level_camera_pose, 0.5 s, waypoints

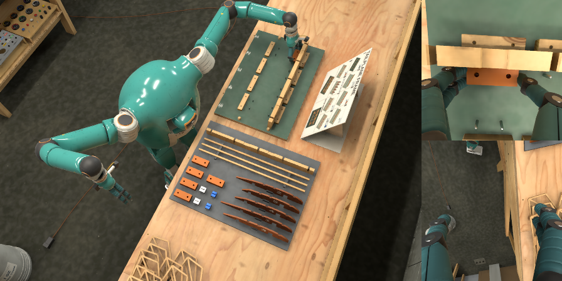R -470 1445 528, 5 100 -1, 84 -5 -55, 126, tips 0 -75 146, 12 74 147, -12 74 147. L 345 1635 1322, 23 97 -11, -42 0 -91, 73, tips 0 46 145, 12 -44 147, -12 -44 146. Base. Camera 1681, -5 89 45, 100 6 0
R382861382505600499584495445126t500500500i500500500m500500500 L586909580523597489458500409073t500500500i500500500m500500500 B500500500

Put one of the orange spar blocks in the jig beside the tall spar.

R383861382 L586911580522597489458499409058t500485499i500513499m500513499
